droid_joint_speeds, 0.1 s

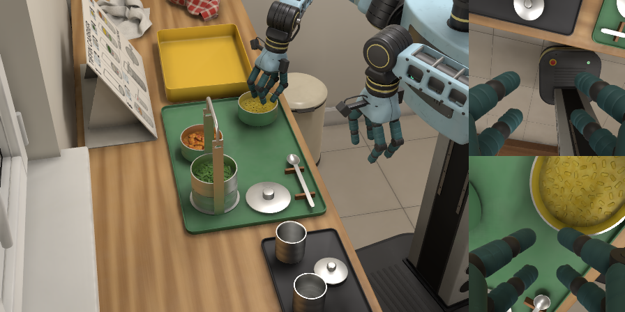R joints 110 96 -112 137 -100 77 30, 372 -315 112, 24 7 -97, -94 -22 -25, 17, tips 18 -16 131, 19 16 131, -19 16 131, -19 -16 131. L joints 131 49 -100 114 -58 98 -25, 375 165 305, 0 0 -100, 0 -100 0, 43, tips 19 30 131, 19 -30 131, -19 -30 131, -19 30 131. Torso joints 632. Base. Camera 1037 994 1151, -31 -70 -65, -91 40 0

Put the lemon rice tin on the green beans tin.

[0.10, 0.93, 0.07, 0.05, 0.02, 0.23, -1.10, 0.85, 0.000, 0.000, 0.000, 0.000, 0.000, 0.000, 0.000, 0.000, 0.000, 0.000, 0.000, 0.000, -0.01, 0.00, 0.00, -0.01, -0.01, 0.00, -0.01, 0.61, 0.000, 0.000, 0.000, 0.000, 0.000, 0.000, 0.000, 0.000, 0.000, 0.000, 0.000, 0.000, 0.000, 0.000, 0.000, 0.00]
